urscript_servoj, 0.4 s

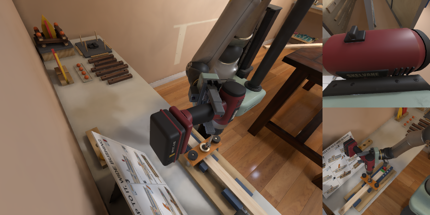R joints -46 20 -33 137 -40 -78 116, 500 272 303, 58 81 3, -1 -3 100, 59. Torso joints 541. Base. Camera 767 381 588, -46 -52 -71, -80 60 8
servoj([-0.7963, 0.3513, -0.5823, 2.3851, -0.6973, -1.3687, 2.0208])
rq_move(118)
set_torso([0.541])
set_base([0.000, 0.000, 0.0000])

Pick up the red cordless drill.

servoj([-0.7975, 0.3574, -0.5850, 2.3794, -0.7232, -1.3358, 2.0066])
rq_move(140)
